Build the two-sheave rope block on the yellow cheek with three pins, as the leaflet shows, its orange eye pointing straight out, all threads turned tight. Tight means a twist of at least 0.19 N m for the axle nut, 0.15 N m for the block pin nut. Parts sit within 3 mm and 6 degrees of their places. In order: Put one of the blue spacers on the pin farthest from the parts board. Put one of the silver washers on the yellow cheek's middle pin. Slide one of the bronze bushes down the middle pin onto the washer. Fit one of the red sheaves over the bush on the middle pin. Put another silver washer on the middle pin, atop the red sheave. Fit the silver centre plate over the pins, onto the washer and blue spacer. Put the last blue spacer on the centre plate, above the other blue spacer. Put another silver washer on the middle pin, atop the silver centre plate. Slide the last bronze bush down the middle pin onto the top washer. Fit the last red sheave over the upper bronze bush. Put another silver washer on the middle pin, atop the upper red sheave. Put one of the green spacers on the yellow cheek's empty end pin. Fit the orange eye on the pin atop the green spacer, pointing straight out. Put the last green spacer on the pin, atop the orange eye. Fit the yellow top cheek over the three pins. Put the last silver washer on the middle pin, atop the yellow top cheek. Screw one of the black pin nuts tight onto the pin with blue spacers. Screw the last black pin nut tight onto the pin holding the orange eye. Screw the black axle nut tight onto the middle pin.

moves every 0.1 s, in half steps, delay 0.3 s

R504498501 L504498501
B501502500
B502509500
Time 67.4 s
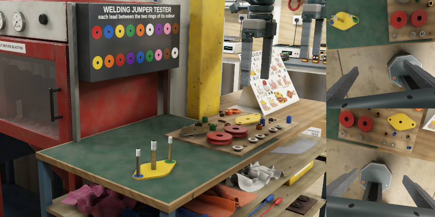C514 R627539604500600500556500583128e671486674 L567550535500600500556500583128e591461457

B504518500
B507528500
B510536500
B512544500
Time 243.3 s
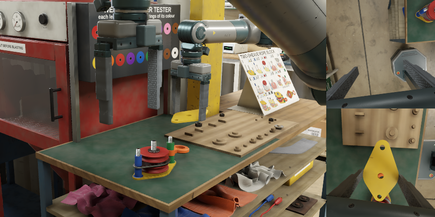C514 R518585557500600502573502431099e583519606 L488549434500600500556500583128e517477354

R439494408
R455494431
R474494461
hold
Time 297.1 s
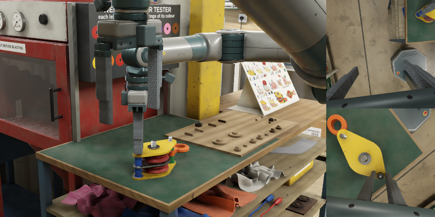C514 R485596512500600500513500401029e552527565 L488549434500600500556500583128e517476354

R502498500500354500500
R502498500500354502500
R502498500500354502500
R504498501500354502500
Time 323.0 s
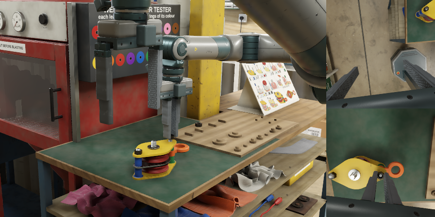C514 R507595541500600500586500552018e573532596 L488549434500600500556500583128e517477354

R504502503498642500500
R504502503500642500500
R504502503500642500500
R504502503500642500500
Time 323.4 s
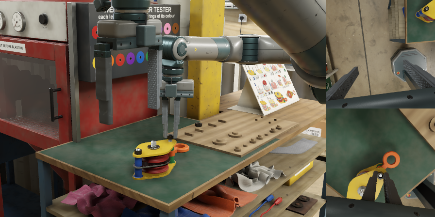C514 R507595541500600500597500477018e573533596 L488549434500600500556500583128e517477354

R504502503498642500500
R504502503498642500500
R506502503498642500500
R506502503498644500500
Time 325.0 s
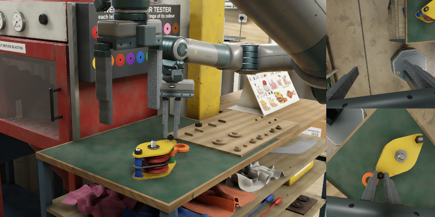C514 R507595541499600500400500509018e573541595 L488549434500600500556500583128e517477354

hold
R502498498500498502500
R502498500500478502500
R504498501500452502500
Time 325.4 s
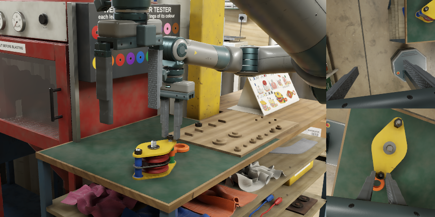C514 R507596541500600500413500550029e573543594 L488549434500600500556500583128e517477354

R504498501500416500500
R504498501500386500500
R502498500500366500500
R502498500500358500500
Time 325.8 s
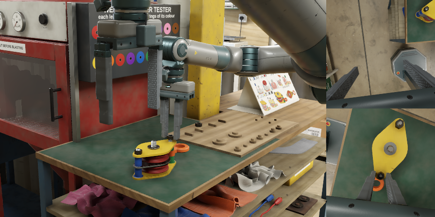C514 R507596541500600500409500542029e573542594 L488549434500600500556500583128e517477354

R502496500500356502500
R504496501500354502500
R504498501500354502500
R504498501500354500500
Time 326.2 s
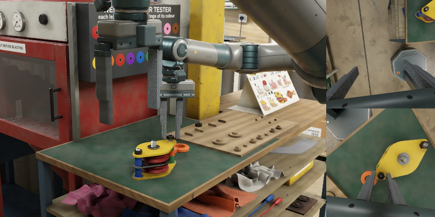C514 R507596541500600500403500477029e573540595 L488549434500600500556500583128e517477354

R502498500500354500500
R502498500500354500500
R502498500500354502500
R502498500500354502500
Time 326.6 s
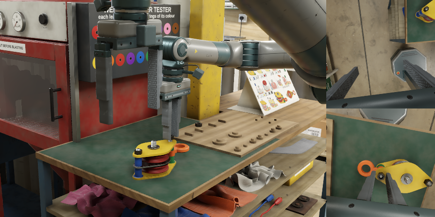C514 R507596541500600499458500409029e573537595 L488549434500600500556500583128e517477354

R504496501500354502500
R504498501500354502500
R504498501500354502500
R504498501500354500500
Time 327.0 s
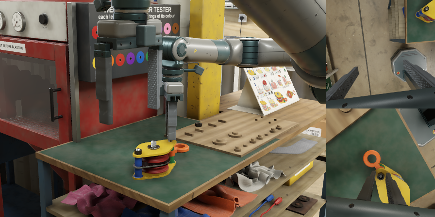C514 R507596541500600499536499407029e573535596 L488549434500600500556500583128e517477354

R502496500502354500500
R502496500502354500500
R502498500500354502500
R504498501500354500500
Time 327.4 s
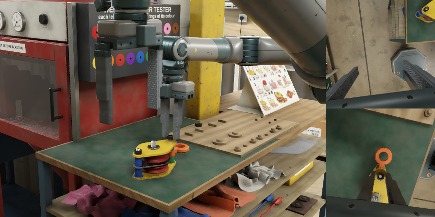C514 R508595541500600499592500461029e573533596 L488549434500600500556500583128e517477354

R504498501500354500500
R504498501500354500500
R502498500500354502500
R502498500500358502500
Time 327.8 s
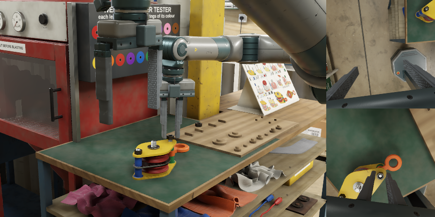C514 R507595541500600500592500540029e573532596 L488549434500600500556500583128e517477354

R502498500500376502500
R504498501500402500500
R504498501500438500500
hold
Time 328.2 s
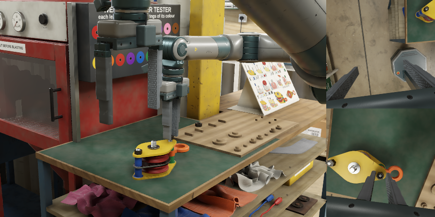C514 R507595541500600499544501590029e573531596 L488549434500600500556500583128e517477354

hold
R502498500502496500480
hold
hold
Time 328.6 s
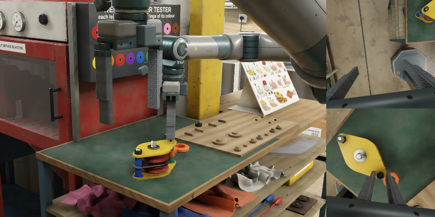C514 R507595541500600499502501600029e573530596 L488549434500600500556500583128e517477354

hold
hold
hold
R504498501500522500500
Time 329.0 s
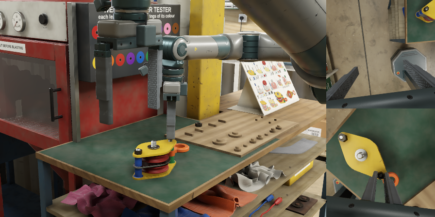C514 R507595541500600500501500600018e573530596 L488549434500600500556500583128e517477354

R504498501500548500500
R504498501500586500500
R504498503500614500500
R504498503500634500500
R504498503500642500500
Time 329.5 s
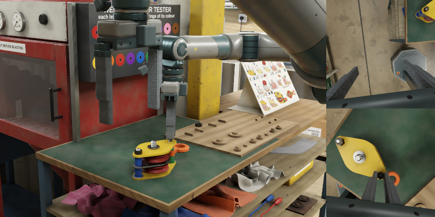C514 R507595541500600500515500599018e573530596 L488549434500600500556500583128e517477354

R504498503500646500500
R504498503500646500500
R504498503500646500500
R504498503500646500500
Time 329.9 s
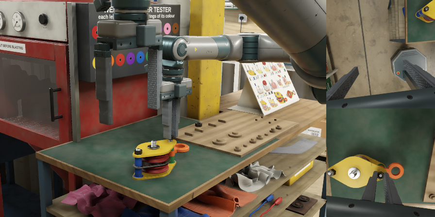C514 R507595541500600500582500557018e573531596 L488549434500600500556500583128e517477354

R504498503500646500500
R504498503500646500500
R506498503500646500500
R506498503498646500500
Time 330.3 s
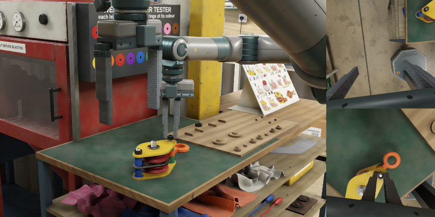C514 R507595541500600500598500480018e573533596 L488549434500600500556500583128e517476354

R506498503498648500500
R506498503498648500500
R506498503500646498500
R506498503500646498500
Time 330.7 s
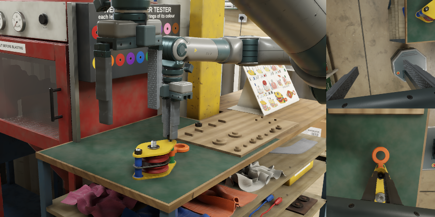C514 R507595541500600499554500416018e573535596 L488549434500600500556500583128e517476354

R506498501500646498500
R506498501498646498500
R506498501498646498500
R506498501498646498500
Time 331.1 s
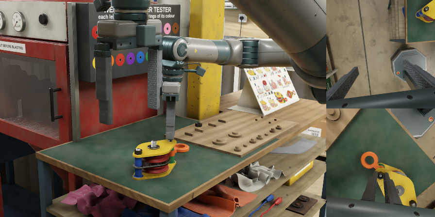C514 R507595541499600500476500403018e573536595 L488549434500600500556500583128e517477354

R506498501498646498500
R506498501500646498500
R506498501500646498500
R506498501500642500500
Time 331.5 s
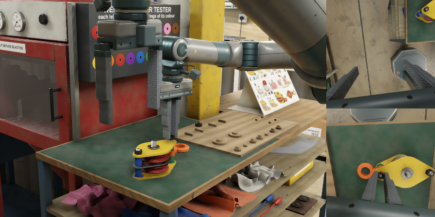C514 R507596541500600500414499450018e573539595 L488549434500600500556500583128e517477354

R504498501498624500500
R504498501498598500511
R504498501498562500500
R504498501500532500500
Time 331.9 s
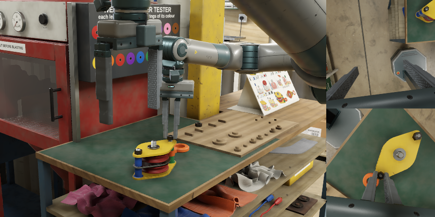C514 R507596541500600500403500525018e573541595 L488549434500600500556500583128e517477354

hold
R502498498500500500500
R502498498500478500500
R502498498500452500500
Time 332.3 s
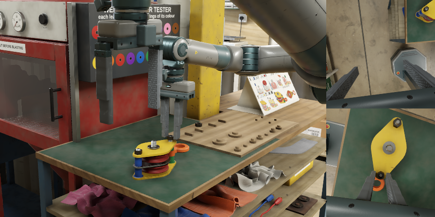C514 R507596541500600499413500550029e573542594 L488549434500600500556500583128e517477354

R504498501500416500500
R504498501500386500500
R504498501500366500500
R502498500500358502500
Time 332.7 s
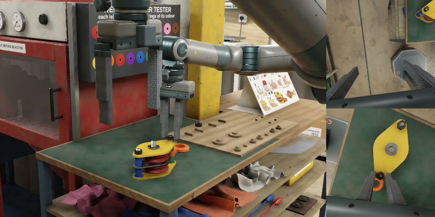C514 R507596541500600500405500531029e573541594 L488549434500600500556500583128e517477354

R502498500500356502500
R502498500500354502500
R504498501502354502500
R502498500502354502500
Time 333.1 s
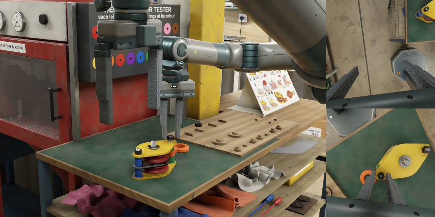C514 R507596541500600499409500458029e573539595 L488549434500600500556500583128e517477354

R504498501502354500500
R504498501500354500500
R502498500500354500500
R502498500500354500500
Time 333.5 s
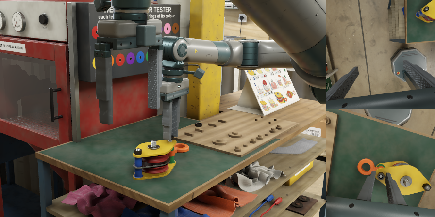C514 R507596541500600500467500405029e573536595 L488549434500600500556500583128e517477354

R502498500500354502500
R504498501500354500500
R504496501500354500500
R504496501500354500500
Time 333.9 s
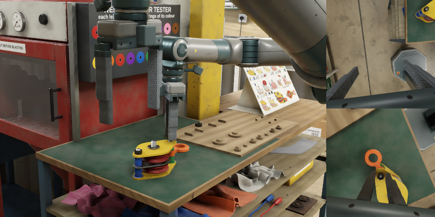C514 R507596541500600500545500411029e573534595 L488549434500600500556500583128e517477354

R502498500500352502500
R502500500500352502500
R504500501500354500500
R504498501500354500500
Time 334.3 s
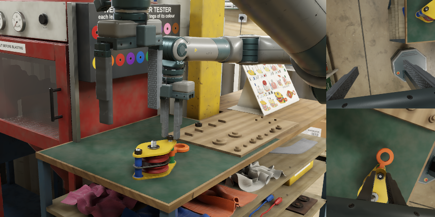C514 R507595541500600500596500471029e573533596 L488549434500600500556500583128e517477354

R502496500500354500500
R502496500500354502500
R502498500500354502500
R504498501502358502500
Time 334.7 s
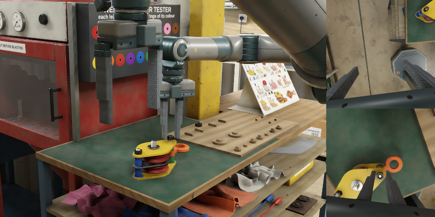C514 R507596541500600499592500540029e573532596 L488549434500600500556500583128e517477354

R504498501502376500500
R504498501502402500500
R504498501500438500500
R502498500500468500500
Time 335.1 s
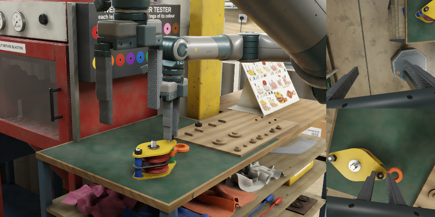C514 R507596541500600500527501596029e573530596 L488549434500600500556500583128e517477354

hold
R502498500500496500480
hold
hold
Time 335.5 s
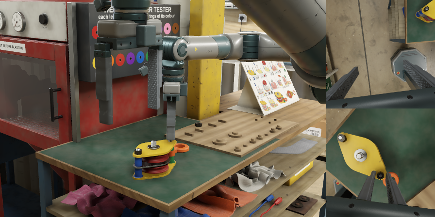C514 R507596541500600500500500600029e573530596 L488549434500600500556500583128e517477354

hold
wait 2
R504498501500522500500
R504498501500548500500
R504498501500586500500
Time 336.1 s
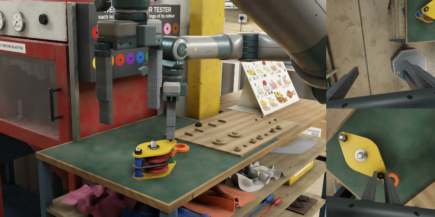C514 R507596541500600500500500600018e573530596 L488549434500600500556500583128e517477354

R504500501500616500500
R504500501500634500500
R504500501500642500500
R504500503498644500500
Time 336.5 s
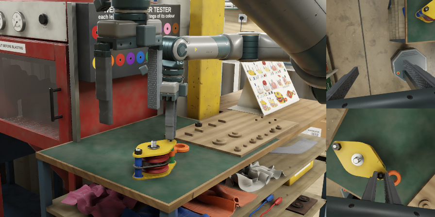C514 R507596541500600500536500593018e573530596 L488549434500600500556500583128e517477354

R504500503498646500500
R504500503498646500500
R504498503500648500500
R504498503500648500500
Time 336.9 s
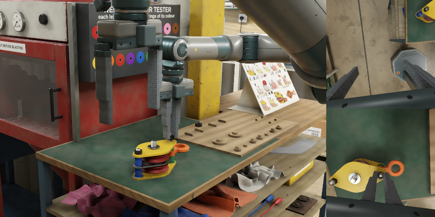C514 R507596541500600500592500540018e573532596 L488549434500600500556500583128e517477354

R504498503500648500500
R504498503500646500500
R506498503500646500500
R506498503498646500500
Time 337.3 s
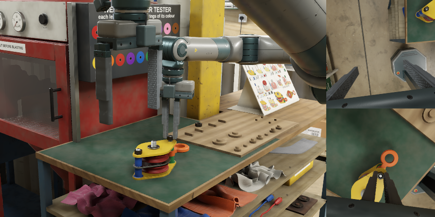C514 R507596541500600500592500461018e573533596 L488549434500600500556500583128e517477354

R506498501498646500500
R506498501498646498500
R506498501498646498500
R506498501498646498500
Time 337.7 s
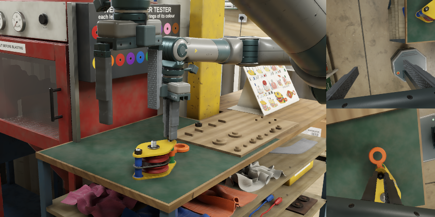C514 R507596541499600499536500407018e573535596 L488549434500600500556500583128e517476354

R506498501498646498500
R506498501498646498500
R506498501498648498500
R506498501498648498500
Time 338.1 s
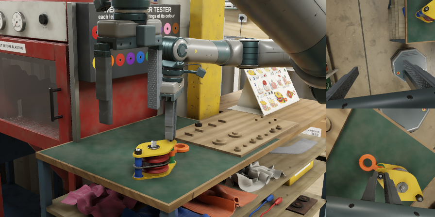C514 R507596541499600500458499409018e573537595 L488549434500600500556500583128e517477354

R506498501500646498500
R506498501500646500500
R504498501500642500500
R504498501498624500500
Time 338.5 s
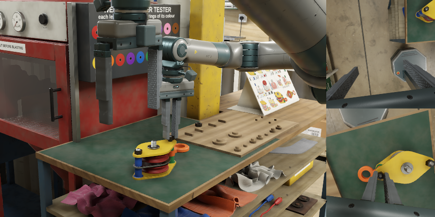C514 R507596541500600500405500468018e573539595 L488549434500600500556500583128e517477354

R504498501498598500511
R504498501498562500500
R504498501500532500500
hold
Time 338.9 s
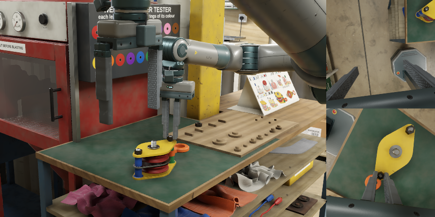C514 R507596541500600500407500537029e573542595 L488549434500600500556500583128e517477354

R502498498500500500500
R502498498500478500500
R502498500500452500500
R504498501500416500500
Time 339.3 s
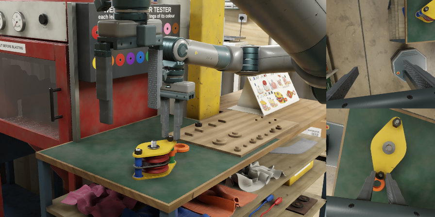C514 R507596541500600500413500550029e573542594 L488549434500600500556500583128e517477354

R504498501500386500500
R504498501500366500500
R502498500500358502500
R502498500500356502500
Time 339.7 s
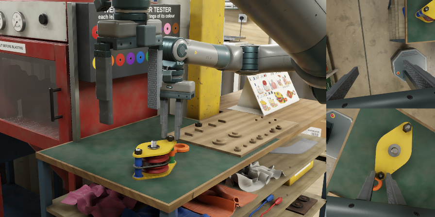C514 R508596541500600499401500515029e573541595 L488549434500600500556500583128e517477354

R502498500500354502500
R502498500502354502500
R502498500502354502500
R504498501502354500500
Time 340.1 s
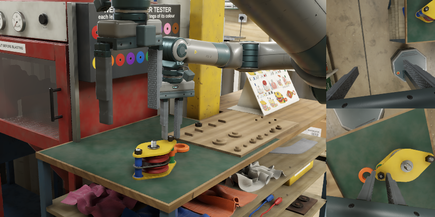C514 R507596541500600499419500441029e573538595 L488549434500600500556500583128e517477354

R504498501500354500500
R504498501500354500500
R502498500500354500500
R502498500500354502500
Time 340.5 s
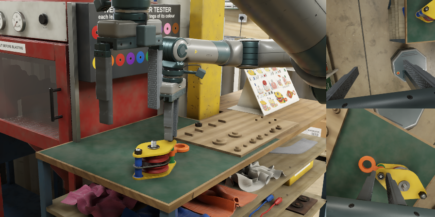C514 R507596541500600500487500401029e573536595 L488549434500600500556500583128e517477354

R502498500500354500500
R504498501500354500500
R504498501500354500500
R504498501500354502500
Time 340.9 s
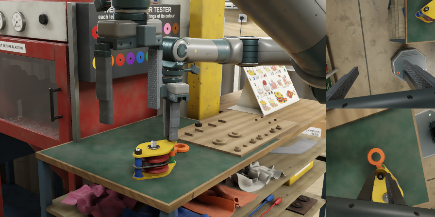C514 R507596541500600500562500422029e573534596 L488549434500600500556500583128e517477354

R504498501500354502500
R504498501500354500500
R502498500500352500500
R502498500500352500500
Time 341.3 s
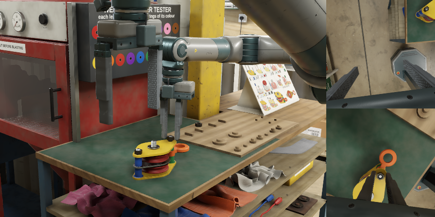C514 R507596541500600500600500491029e573533596 L488549434500600500556500583128e517477354

R502498500500354502500
R502498500500354502500
R504498501502358502500
R504498501502376500500
